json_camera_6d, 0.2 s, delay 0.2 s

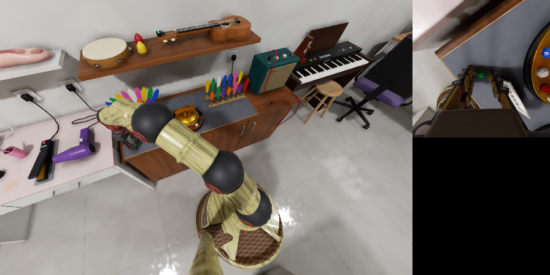R -456 45 873, 0 51 86, 13 -85 51, 34. Base. Camera 808, 1 -51 -86
{"arm": {"position": [-0.456, 0.045, 0.873], "rotation": [-0.992, -0.113, 0.065, 0.130, -0.850, 0.510], "gripper": 0.034}, "base": [0.000, 0.000, 0.000]}

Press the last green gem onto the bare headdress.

{"arm": {"position": [-0.456, 0.045, 0.872], "rotation": [-0.992, -0.113, 0.064, 0.130, -0.850, 0.510], "gripper": 0.000}, "base": [0.000, 0.000, 0.000]}
